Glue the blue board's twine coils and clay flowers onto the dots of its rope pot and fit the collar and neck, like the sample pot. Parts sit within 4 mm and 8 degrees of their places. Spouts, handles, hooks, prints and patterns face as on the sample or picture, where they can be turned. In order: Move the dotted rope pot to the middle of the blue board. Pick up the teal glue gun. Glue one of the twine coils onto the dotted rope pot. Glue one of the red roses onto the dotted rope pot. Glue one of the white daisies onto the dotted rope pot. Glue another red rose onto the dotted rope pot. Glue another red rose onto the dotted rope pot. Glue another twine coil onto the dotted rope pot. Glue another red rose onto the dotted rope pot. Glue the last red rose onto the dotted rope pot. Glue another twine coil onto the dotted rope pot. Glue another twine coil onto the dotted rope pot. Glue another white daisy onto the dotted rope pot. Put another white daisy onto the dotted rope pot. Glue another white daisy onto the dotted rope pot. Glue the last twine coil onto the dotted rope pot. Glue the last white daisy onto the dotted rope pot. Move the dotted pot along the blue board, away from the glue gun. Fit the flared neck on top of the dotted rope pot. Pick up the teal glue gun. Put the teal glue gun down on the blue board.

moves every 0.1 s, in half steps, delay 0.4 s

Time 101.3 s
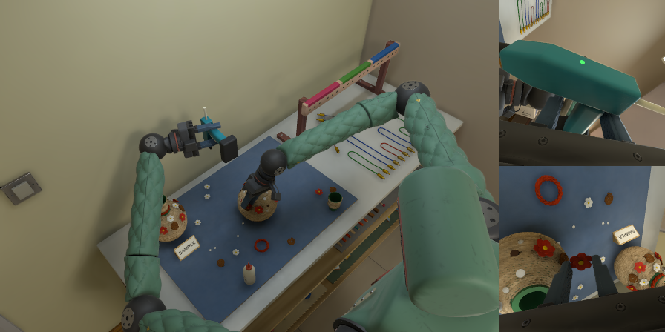C549 R490788451457589487435459436030e635709496 L473719473596500527496401514048e428758338

R580520551479492519509 L572566503e538542513
R576526554479492519509 L572566505e538540513
R572528556479492519509 L572570505e540540513
R567528558480492517509 L570572504e543540513
R557526556483492516509 L568570503e543538513
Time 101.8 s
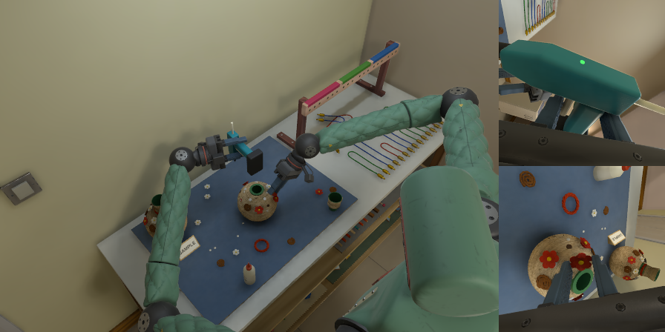C549 R516784462443575466451436442030e669712489 L495738475596500527496401514048e435769337

R547520548486492515509 L562566502499498497500e541536512
R536514536489494513509 L547560501
R521506521492498507509 L531548500500500500500
R507500508496500503509 L519534498
R501496498500500500509 L508518497
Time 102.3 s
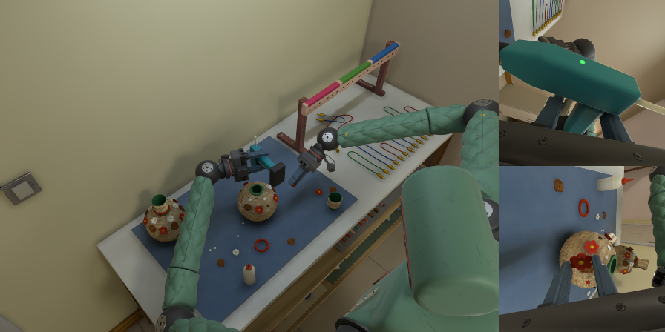C549 R534792478435558450466419452030e686718480 L513757477596500527496401514048e444780338

R500496496503500499509
R500496496501500498509
R501496498500500500509
R501498498500498500509
R499498497500500500509
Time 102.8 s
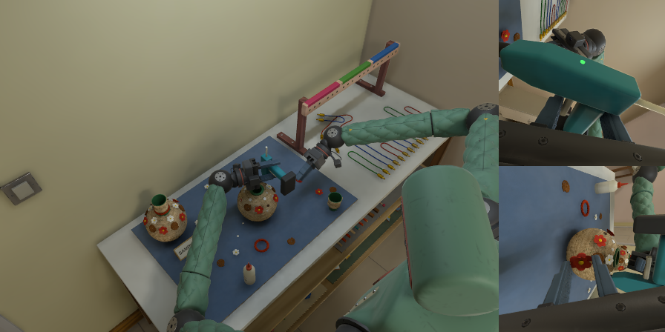C549 R539794484433550445472415456030e689720479 L521769478596499527495401514048e450786338

R499496497500500500509
R499496497500500500509
R499496497500500500509 L500496496500500500495
R500496496500500500509
R502496496500500500509
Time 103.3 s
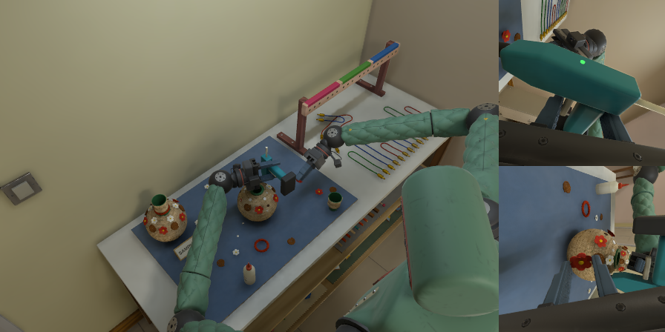C549 R539795484434551445472415456030e689720479 L521769478596500527496401514048e450786338

R501496498500500500509
R499498497500500500509
R499498497502500501509
R499496497502500501509
R499496497500500500509
R497496496500500500509 L499496497500500500503
